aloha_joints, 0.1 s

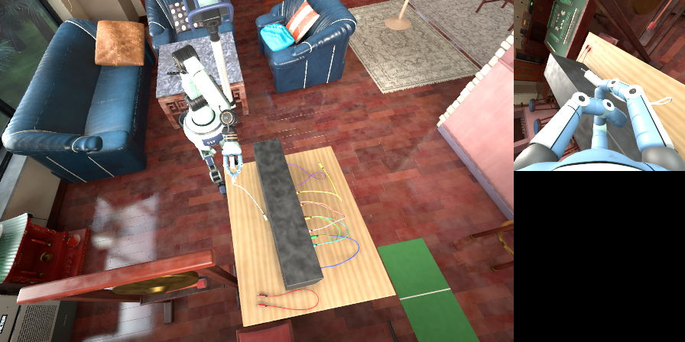R joints -13 12 100 -64 32 -103, 631 30 353, 73 -30 -61, -61 13 -78, 13, tips 0 28 99, 7 5 146, -6 5 146. Torso joints 304. Base. Camera 1189 6 1254, -50 12 -86, 38 92 -9
[-0.235, 0.217, 1.750, -1.124, 0.553, -1.801, 0.09, 0.000, 0.028, 0.099, 0.007, 0.005, 0.146, -0.006, 0.005, 0.146, 0.304, 0.000, 0.000, 0.000]

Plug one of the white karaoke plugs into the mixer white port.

[-0.258, 0.167, 1.740, -1.174, 0.609, -1.777, 0.10, 0.000, 0.028, 0.099, -0.008, 0.004, 0.138, 0.008, 0.004, 0.139, 0.304, 0.000, 0.000, 0.000]
